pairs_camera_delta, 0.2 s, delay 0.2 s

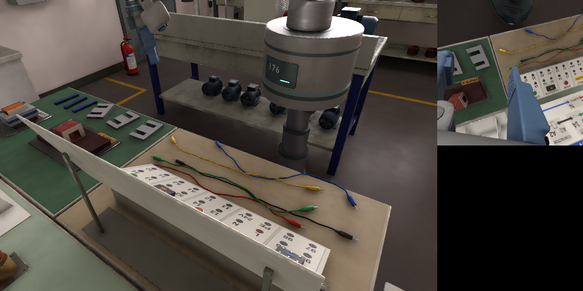R -206 -276 873, 20 85 49, 43 37 -82, 90. Camera 1418, -4 -80 -60

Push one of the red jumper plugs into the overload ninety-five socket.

position x=+67 y=+68 z=-29 rotation rx=-4.7 ry=+16.3 rz=-4.0 grip=-6
